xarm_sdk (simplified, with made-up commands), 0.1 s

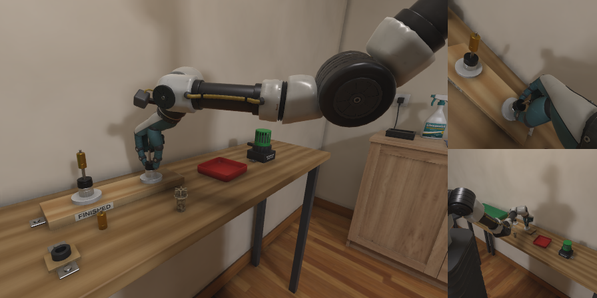R 572 -460 868, 0 0 -100, 89 -46 0, 11, tips 14 29 125, 16 66 126, 6 44 70, -10 41 62, -22 41 56. Base. Camera 358 55 1068, 5 -96 -28, -100 -6 4
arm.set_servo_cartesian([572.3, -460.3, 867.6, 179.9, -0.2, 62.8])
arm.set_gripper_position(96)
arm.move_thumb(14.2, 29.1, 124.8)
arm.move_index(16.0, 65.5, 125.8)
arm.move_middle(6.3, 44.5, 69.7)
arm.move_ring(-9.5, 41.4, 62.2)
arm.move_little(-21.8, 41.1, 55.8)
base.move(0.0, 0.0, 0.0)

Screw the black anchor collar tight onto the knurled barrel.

arm.set_servo_cartesian([572.5, -459.8, 867.7, 180.0, -0.2, 62.7])
arm.set_gripper_position(146)
arm.move_thumb(14.5, 24.5, 124.3)
arm.move_index(15.5, 70.1, 125.3)
arm.move_middle(6.3, 44.4, 68.9)
arm.move_ring(-9.5, 41.4, 61.9)
arm.move_little(-21.5, 41.1, 55.4)
base.move(0.0, 0.1, 0.0)
